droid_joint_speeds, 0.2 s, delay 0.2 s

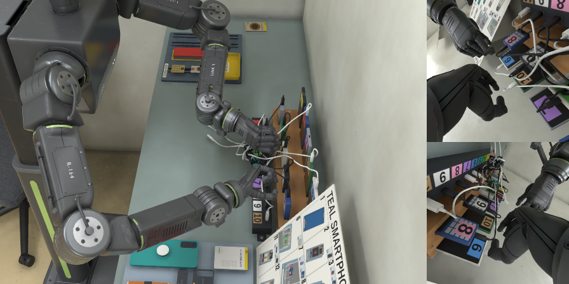R joints 34 59 -61 104 -124 -6 107, 570 -180 155, 96 9 -26, -6 99 12, 9, tips 14 24 90, 14 56 92, 5 36 63, -8 34 56, -18 33 50. L joints 70 18 -104 102 -24 -65 18, 568 -57 196, 96 23 -14, -23 97 0, 6, tips 14 -26 90, 15 -53 92, 5 -37 62, -9 -34 55, -18 -32 50. Torso joints 791. Base. Camera 492 -991 1109, -7 70 -71, 99 11 0

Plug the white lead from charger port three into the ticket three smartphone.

[-0.01, 0.00, 0.01, 0.01, 0.00, 0.00, 0.00, 0.90, 0.000, 0.000, 0.000, 0.000, 0.000, 0.000, 0.000, 0.000, 0.000, 0.000, 0.000, 0.000, 0.000, 0.000, 0.000, 0.00, 0.00, 0.00, 0.01, 0.00, -0.01, 0.00, 0.93, 0.000, 0.000, 0.000, 0.000, 0.000, 0.000, 0.000, 0.000, 0.000, 0.000, 0.000, 0.000, 0.000, 0.000, 0.000, 0.000, 0.000, 0.000, 0.00]
